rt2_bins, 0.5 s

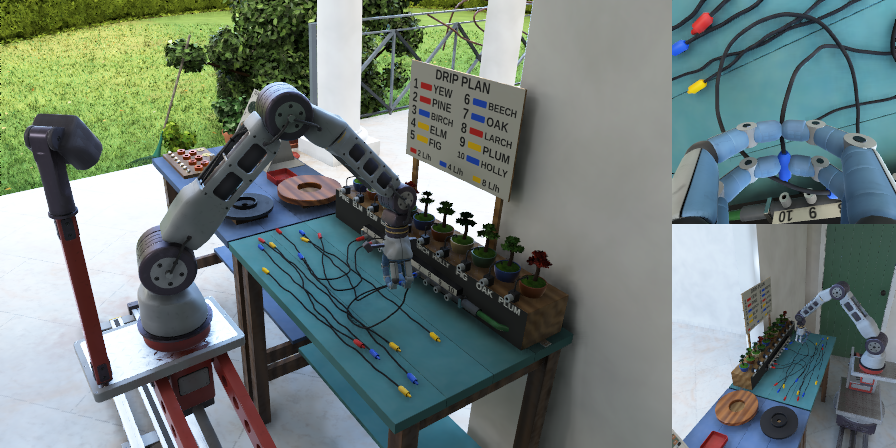R 114 -547 85, -12 4 -99, 92 -38 -12, 0, tips 19 -8 131, 18 5 131, -18 11 130, -18 -11 130. Base. Camera -831 299 915, 73 -50 -46, -56 -83 0

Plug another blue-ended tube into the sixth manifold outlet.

0 194 96 115 135 145 183 255 128 130 126 128 125 125 128 125 126 128 130 126 128 128 128
